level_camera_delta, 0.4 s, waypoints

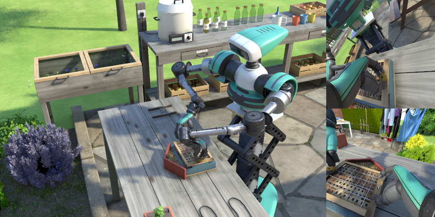R 84 1166 1605, 9 86 -50, -95 -8 -30, 52, tips 16 13 124, 24 80 125, 6 80 125, -10 40 66, -21 39 60. L 146 1164 1413, -1 100 0, -70 -1 -71, 21, tips 13 -28 124, 24 -64 126, 6 -63 125, -10 -43 56, -22 -42 51. Base. Camera 1263, -2 52 86, 100 4 0

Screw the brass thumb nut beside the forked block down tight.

R500507500501500501502t494498500i500500500m500500501r500501500l500500501 L498499499501447500507t500504500i500496500m500495500r500500500l500500500 B500500500
